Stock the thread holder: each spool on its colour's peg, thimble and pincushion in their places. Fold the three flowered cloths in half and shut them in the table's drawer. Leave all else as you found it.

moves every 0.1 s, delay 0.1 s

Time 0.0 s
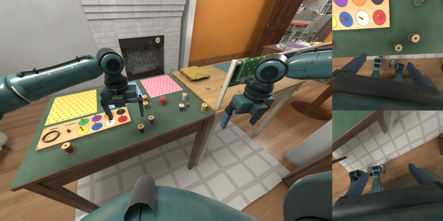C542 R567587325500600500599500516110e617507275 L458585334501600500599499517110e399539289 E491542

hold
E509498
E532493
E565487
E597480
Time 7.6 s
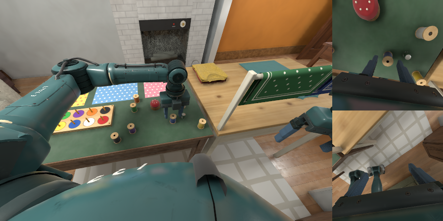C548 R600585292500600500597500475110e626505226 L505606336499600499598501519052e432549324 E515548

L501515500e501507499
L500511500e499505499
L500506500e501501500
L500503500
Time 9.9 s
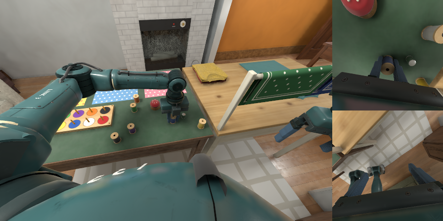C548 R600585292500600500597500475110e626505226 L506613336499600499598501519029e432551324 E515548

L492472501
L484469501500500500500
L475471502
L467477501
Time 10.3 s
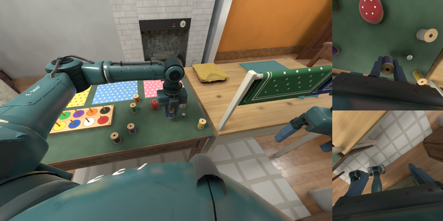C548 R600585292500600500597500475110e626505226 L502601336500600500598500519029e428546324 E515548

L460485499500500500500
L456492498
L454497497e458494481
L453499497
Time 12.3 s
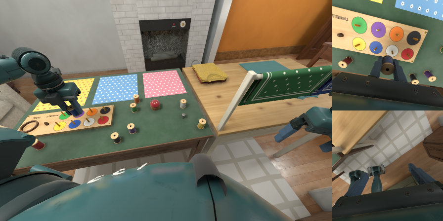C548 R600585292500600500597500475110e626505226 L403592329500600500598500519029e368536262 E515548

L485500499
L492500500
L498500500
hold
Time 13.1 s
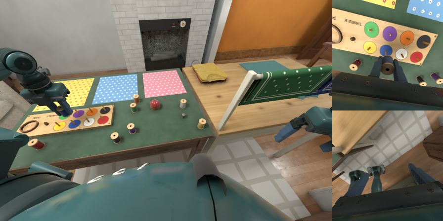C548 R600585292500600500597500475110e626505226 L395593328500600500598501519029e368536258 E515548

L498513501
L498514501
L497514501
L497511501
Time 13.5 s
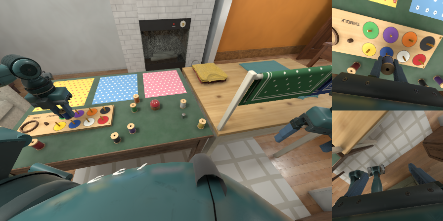C548 R600585292500600500597500475110e626505226 L394598328500600500598501519029e368536259 E515548

L498506500
L500503500
hold
hold
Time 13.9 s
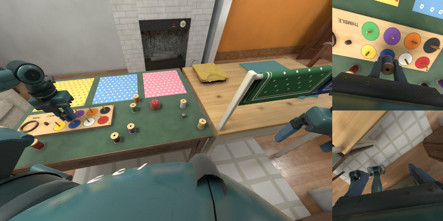C548 R600585292500600500597500475110e626505226 L393601328500600500598500519029e368536259 E515548

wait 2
L500501500
L499502500
L499503500
L500503500
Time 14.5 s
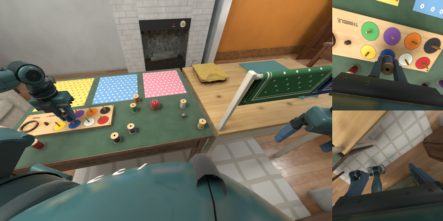C548 R600585292500600500597500475110e626505226 L393602328500600500598501519029e368536259 E515548

L500504500
L500505500
L499506500
L500505500
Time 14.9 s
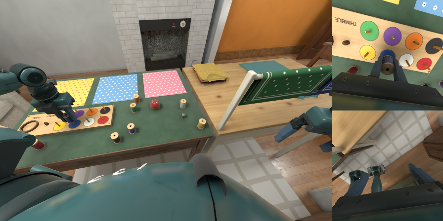C548 R600585292500600500597500475110e626505226 L393604328500600500598501519029e368536259 E515548

L500505501
L500505501
L499505500
L499498500
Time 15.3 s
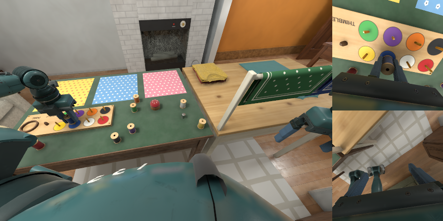C548 R600585292500600500597500475110e626505226 L393606328500600500598500519029e368536260 E515548

hold
L500498500
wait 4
L500501500
L500502500
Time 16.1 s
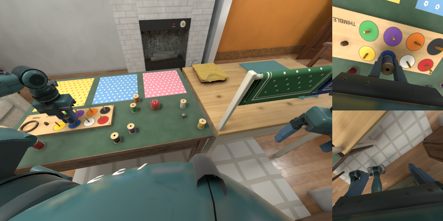C548 R600585292500600500597500475110e626505226 L393605328500600500598501519028e368536259 E515548

L500503500
L500503499
L500504499
L500505500
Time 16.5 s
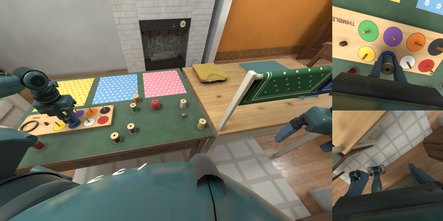C548 R600585292500600500597500475110e626505226 L393606328500600500598501519028e368536259 E515548

L500505500
L500504500
L500504500
L500504500
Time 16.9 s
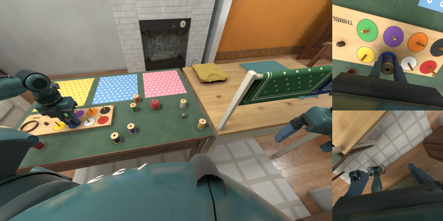C548 R600585292500600500597500475110e626505226 L393609328500600500598501519028e368536260 E515548

L500504500
L500504500
hold
L500504500
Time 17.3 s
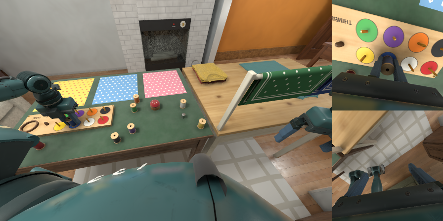C548 R600585292500600500597500475110e626505226 L393610328499600500598501519028e368536260 E515548

L500504500
L500504500500500500506
L500500500
hold
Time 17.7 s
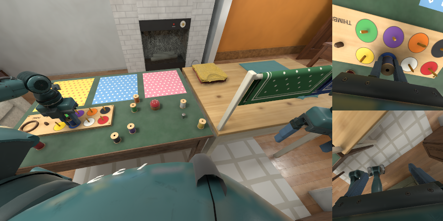C548 R600585292500600500597500475110e626505226 L393610328500600500598500519028e368536260 E515548

hold
hold
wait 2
L500500500500500500522
hold
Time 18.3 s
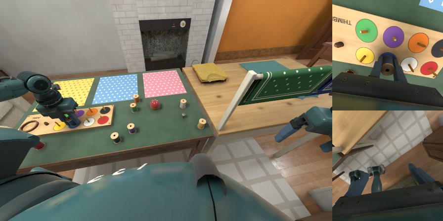C548 R600585292500600500597500475110e626505226 L393610328500600500598500519028e368536260 E515548

hold
hold
hold
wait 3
L500497500
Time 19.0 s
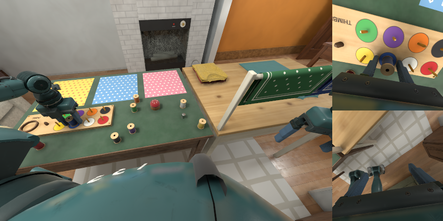C548 R600585292500600500597500475110e626505226 L393610328500600500598500519050e368536260 E515548

L499492500500500500504
L499485499
L498479498500500500506
L494475493
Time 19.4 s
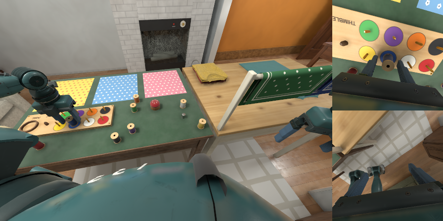C548 R600585292500600500597500475110e626505226 L392605328500600500598500519057e368535259 E515548

L489475487
L481480479
L476487473
L472495469e501497461
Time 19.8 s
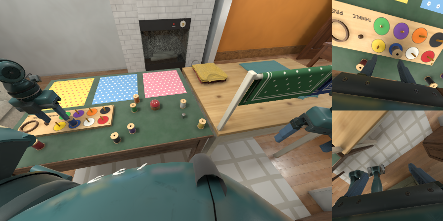C548 R600585292500600500597500475110e626505226 L386595320500600500598500519056e367533250 E515548

L471502468500500499497
L473509469
L477515473499500500497
L483520481
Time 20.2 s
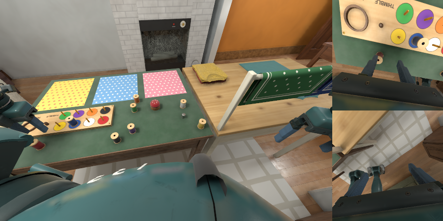C548 R600585292500600500597500475110e626505226 L374597307500600500598499519052e369532234 E515548

L489523488
L494523494
L498522498
L500519500e499504503
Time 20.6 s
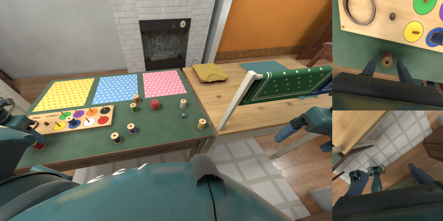C548 R600585292500600500597500475110e626505226 L370607302500600500598500519052e370531230 E515548

L500516500500500500497e499505502
L500511500500500500497
L500507500
hold
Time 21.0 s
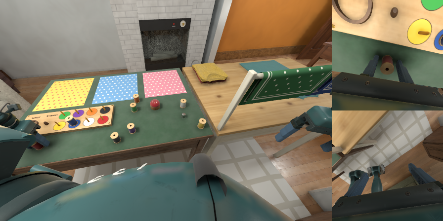C548 R600584292500600500597500475110e626505226 L370613302500600500598500519049e369532232 E515548

hold
L501500500500500500497
hold
L500500500500500500497
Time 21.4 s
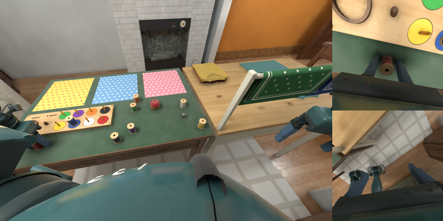C548 R600585292500600500597500475110e626505226 L370613302500600500598500519046e369532232 E515548

hold
L500500500500500500497
hold
L500500500500500500497
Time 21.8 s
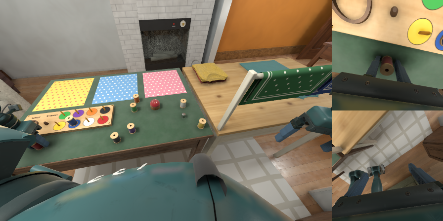C548 R600585292500600500597500475110e626505226 L370613302500600500598500519040e369532232 E515548

hold
L500500500500500500497
hold
L500500500500500500497
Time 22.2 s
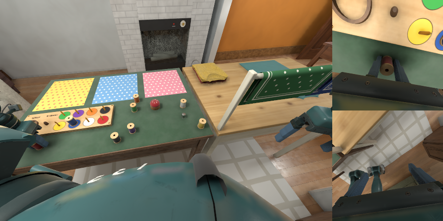C548 R600585292500600500597500475110e626505226 L370613302500600500598500519034e369532232 E515548

hold
L500500500500500500497
hold
L500500500500500500497
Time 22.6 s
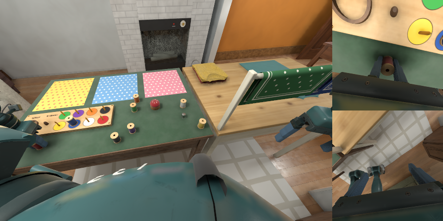C548 R600585292500600500597500475110e626505226 L370613302500600500598500519029e369532232 E515548

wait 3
L500496500
L500492500
L500486500
L501479501
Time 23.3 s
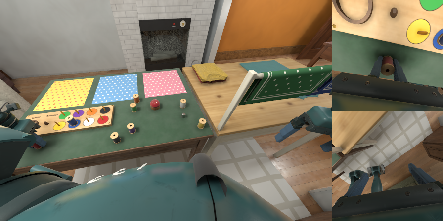C548 R600585292500600500597500475110e626505226 L370611302500600500598500519029e369531232 E515548

L504474503
L508472505
L516474509
L523479514
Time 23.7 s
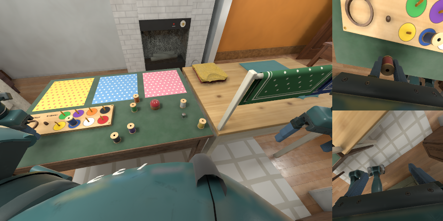C548 R600585292500600500597500475110e626505226 L373599304500600500598500519029e370530230 E515548

L530487518e496505521
L535494520e495507525
L537497522e496506532
L538499523e497505535
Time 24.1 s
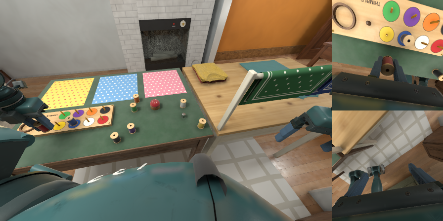C548 R600584292500600500597500475110e626505226 L384594311500600500598500519029e368532238 E515548

L539501523
L539500523
L538500522
L538500522
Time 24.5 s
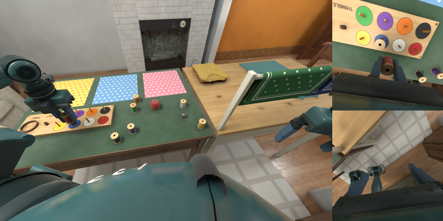C548 R600585292500600500597500475110e626505226 L404595322500600500598500519029e367534255 E515548

L536501521
L533503519
L526506515
L518509511
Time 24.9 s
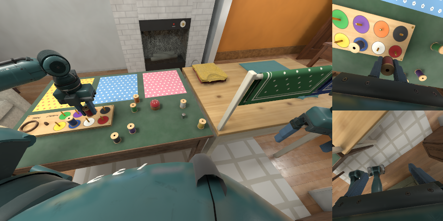C548 R600585292500600500597500475110e626505226 L419596331500600499598500519029e371538272 E515548

L511510507
L506510503
L502507501
L500504500
